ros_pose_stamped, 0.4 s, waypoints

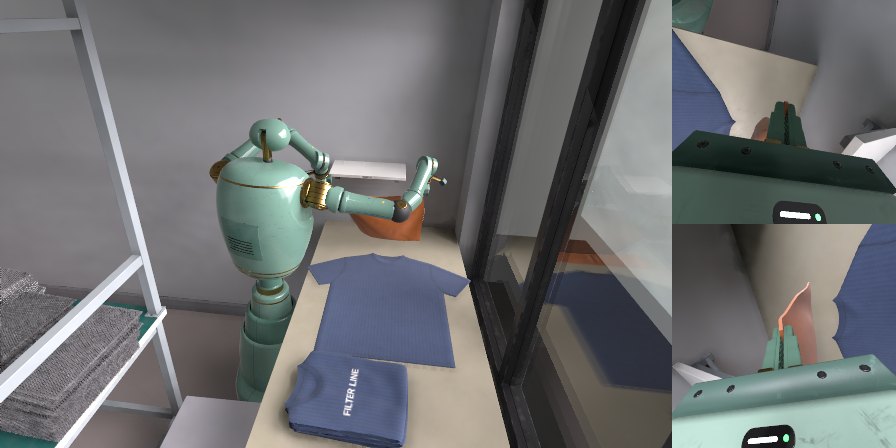R 520 -521 1111, 40 16 -90, -85 -32 -43, 3. L 356 -90 1110, 40 15 -91, 84 34 42, 3. Base. Camera -1191 -948 1877, 79 40 -47, 46 -89 1
right_pose: {position: {x: 0.5200, y: -0.5207, z: 1.1113}, orientation: {x: -0.802, y: 0.555, z: -0.123, w: 0.182}}
right_gripper: {position: 0.0027}
left_pose: {position: {x: 0.3558, y: -0.0896, z: 1.1104}, orientation: {x: 0.549, y: 0.807, z: 0.176, w: 0.126}}
left_gripper: {position: 0.0028}
base: {forward: 0.0000, left: 0.0000, turn_left: 0.000}

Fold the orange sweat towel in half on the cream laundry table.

right_pose: {position: {x: 0.5201, y: -0.5216, z: 1.1115}, orientation: {x: -0.802, y: 0.556, z: -0.125, w: 0.181}}
right_gripper: {position: 0.0009}
left_pose: {position: {x: 0.3554, y: -0.0880, z: 1.1111}, orientation: {x: 0.548, y: 0.808, z: 0.178, w: 0.124}}
left_gripper: {position: 0.0003}
base: {forward: -0.0001, left: -0.0001, turn_left: 0.000}
